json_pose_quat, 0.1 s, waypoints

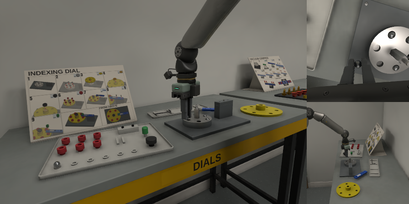R 224 -475 71, 1 -1 -100, -94 -34 0, 14. Camera 587 10 260, -42 -88 -22, -89 44 -6
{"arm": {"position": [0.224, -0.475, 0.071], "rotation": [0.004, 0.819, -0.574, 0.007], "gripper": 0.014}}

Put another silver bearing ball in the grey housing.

{"arm": {"position": [0.174, -0.475, 0.066], "rotation": [0.000, 0.796, -0.605, 0.001], "gripper": 0.000}}
